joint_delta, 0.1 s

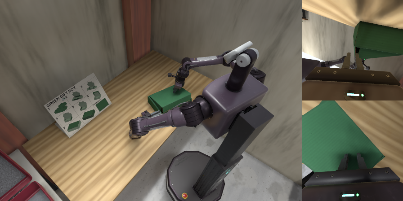R joints 74 27 -92 86 -67 -18 95, 521 -55 902, 17 13 -98, 76 -65 4, 27. L joints 46 45 -118 57 67 70 -84, 406 169 882, -2 -100 0, 100 -2 -8, 13. Torso joints 808. Base. Camera -292 684 2073, 54 -34 -77, -52 -85 1

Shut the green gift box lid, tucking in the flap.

R499500499499502498499499 L516538492532512512511500 B500500500
